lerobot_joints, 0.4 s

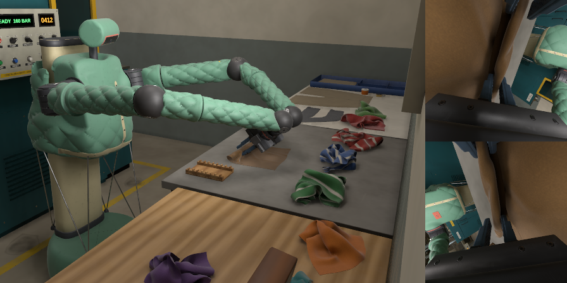R joints 99 8 -111 61 -38 111 139, 809 56 837, -74 -4 -67, 67 4 -74, 23. L joints 103 28 -116 73 139 -110 -46, 806 180 828, -74 -4 -67, -67 -3 74, 14. Torso joints 458. Base. Camera 1479 -1346 1393, -47 82 -32, 86 51 2
{"right_j1.pos": 99.3, "right_j2.pos": 8.3, "right_j3.pos": -110.7, "right_j4.pos": 61.3, "right_j5.pos": -37.8, "right_j6.pos": 110.8, "right_j7.pos": 138.8, "right_grip.pos": 21, "left_j1.pos": 102.5, "left_j2.pos": 28.5, "left_j3.pos": -115.5, "left_j4.pos": 73.0, "left_j5.pos": 139.0, "left_j6.pos": -110.1, "left_j7.pos": -45.5, "left_grip.pos": 13, "t1.pos": 457.8, "forward.pos": 0.0, "left.pos": 0.0, "turn_left.pos": 0.0}

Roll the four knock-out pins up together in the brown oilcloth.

{"right_j1.pos": 99.4, "right_j2.pos": 8.4, "right_j3.pos": -110.7, "right_j4.pos": 61.5, "right_j5.pos": -37.7, "right_j6.pos": 110.9, "right_j7.pos": 139.0, "right_grip.pos": 28, "left_j1.pos": 102.8, "left_j2.pos": 28.9, "left_j3.pos": -115.4, "left_j4.pos": 73.7, "left_j5.pos": 139.2, "left_j6.pos": -109.8, "left_j7.pos": -44.7, "left_grip.pos": 19, "t1.pos": 457.9, "forward.pos": 0.0, "left.pos": 0.0, "turn_left.pos": 0.0}
